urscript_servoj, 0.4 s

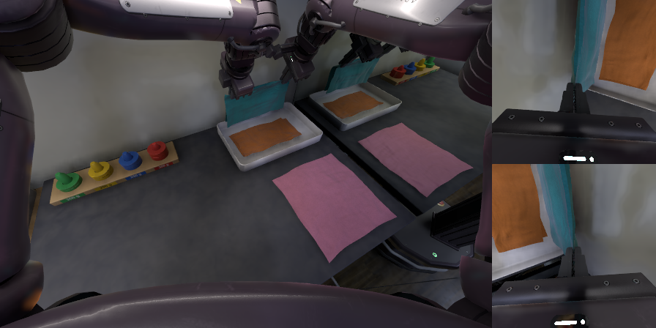R joints 119 18 -123 59 -52 23 25, 743 -133 181, 49 18 -85, 76 40 52, 2. L joints 129 -2 -127 71 -67 18 97, 651 41 181, 48 18 -86, -76 -40 -51, 2. Torso joints 609. Base. Head 0 52. Camera 132 -1 493, 61 0 -79, 0 -100 0
servoj([2.0768, 0.3070, -2.1533, 1.0273, -0.9025, 0.4023, 0.4286]) # right
rq_move(250) # right
servoj([2.2515, -0.0332, -2.2152, 1.2385, -1.1766, 0.3063, 1.6864]) # left
rq_move(250) # left
set_torso([0.609])
set_base([0.000, 0.000, 0.0000])
set_head([0.0012, 0.9089])

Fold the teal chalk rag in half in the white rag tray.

servoj([2.0471, 0.3099, -2.1479, 1.0216, -0.8671, 0.3721, 0.4293]) # right
rq_move(255) # right
servoj([2.2274, -0.0399, -2.2276, 1.2333, -1.1593, 0.2685, 1.6951]) # left
rq_move(254) # left
set_base([0.000, 0.000, 0.0001])
set_head([-0.0012, 0.9082])
